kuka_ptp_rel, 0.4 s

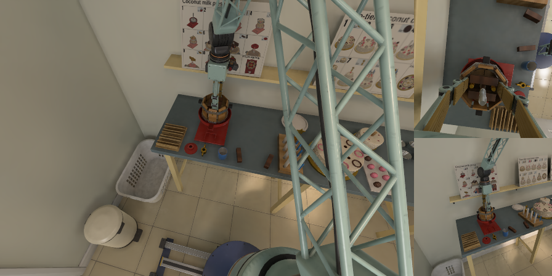R joints -24 45 97 0 38 -65, 777 338 197, 0 0 -100, -100 0 0, 92. Torso joints 264. Base. Camera 51 227 844, 58 13 -81, 22 -97 0

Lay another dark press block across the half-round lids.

PTP_REL {A1 0.00, A2 -0.52, A3 -0.07, A4 0.00, A5 0.57, A6 -0.01}
GRIP(88.8)
